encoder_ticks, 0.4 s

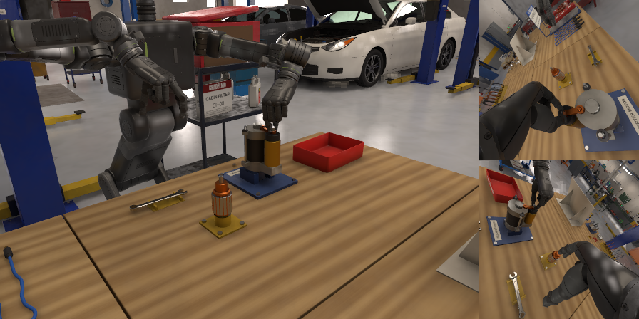R joints 124 74 -112 126 -91 59 -156, 402 -245 1081, 0 0 -100, 86 50 0, 94, tips 15 -8 124, 24 101 126, 7 102 125, -10 40 66, -21 39 59. L joints 80 26 -72 77 98 -69 -36, 530 39 999, 0 1 -100, -14 99 1, 1, tips 14 -35 124, 16 -58 125, 7 -44 64, -10 -41 57, -21 -41 52. Torso joints 323. Base. Camera 1147 -740 1312, -64 66 -39, 72 69 -2
3460,2884,779,3479,1012,2716,276,94,15,-8,124,24,101,126,7,102,125,-10,40,66,-21,39,59,2954,2349,1227,2922,3160,1259,1635,1,14,-35,124,16,-58,125,7,-44,64,-10,-41,57,-21,-41,52,323,0,0,2048

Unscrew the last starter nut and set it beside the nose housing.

3460,2884,778,3478,1012,2716,276,95,15,-8,124,24,102,125,7,102,125,-10,41,66,-21,39,59,2952,2372,1218,2973,3109,1305,1755,0,16,-50,120,18,-45,121,7,-45,62,-10,-43,56,-21,-42,51,323,0,0,2048
